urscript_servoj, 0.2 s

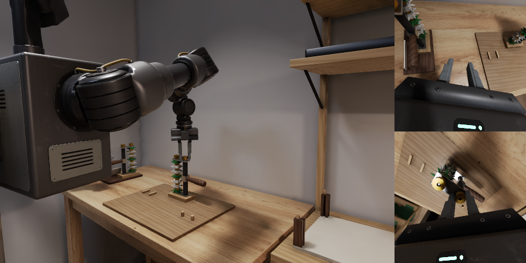R joints 108 1 -117 71 -71 25 -58, 597 -61 198, 0 0 -100, 63 -78 0, 24. L joints 105 72 -122 121 -27 -16 -81, 541 347 170, 61 -35 -71, -50 -87 0, 33. Torso joints 803. Base. Camera -258 -667 418, 84 53 -11, 53 -84 -2
servoj([1.8872, 0.0102, -2.0353, 1.2429, -1.2316, 0.4433, -1.0143]) # right
rq_move(198) # right
servoj([1.8242, 1.2499, -2.1351, 2.1179, -0.4742, -0.2845, -1.4162]) # left
rq_move(179) # left
set_torso([0.803])
set_base([0.000, 0.000, 0.0000])

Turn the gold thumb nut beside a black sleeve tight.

servoj([1.8787, 0.0147, -2.0179, 1.2380, -1.2503, 0.4319, -0.4581]) # right
rq_move(205) # right
servoj([1.8245, 1.2491, -2.1350, 2.1190, -0.4753, -0.2864, -1.4153]) # left
set_base([0.000, 0.000, 0.0003])
